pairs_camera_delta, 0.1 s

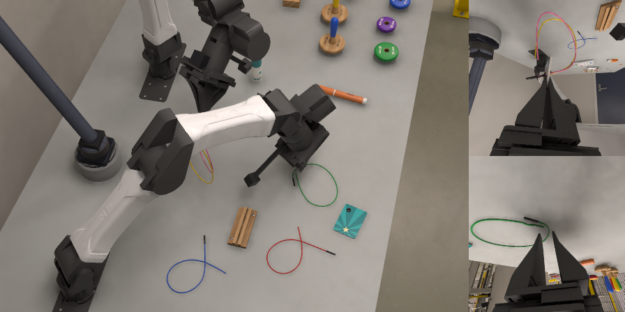R 138 23 1510, 32 28 91, -72 -56 42, 18. L -62 -90 1393, -43 88 20, 70 47 -54, 2. Camera 1278, -4 -57 -82

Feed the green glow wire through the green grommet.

R: position x=+1 y=+3 z=+5 rotation rx=+0.2 ry=+0.3 rz=-0.2 grip=-1 | L: rotation rx=+0.0 ry=+0.1 rz=+0.1 grip=-2
